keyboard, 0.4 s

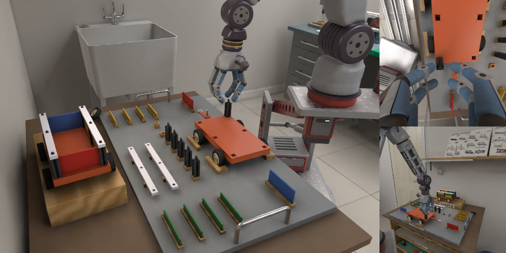R 116 408 938, -7 100 -2, -91 -7 -42, 26, tips 18 -21 146, 18 21 146, -18 18 145, -18 -18 146. Base. Camera 546, 0 48 87, 100 -1 0

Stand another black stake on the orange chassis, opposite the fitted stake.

> a83 r15 s36 e1 l2 x1 middle 0 2 1 ring 0 -1 1
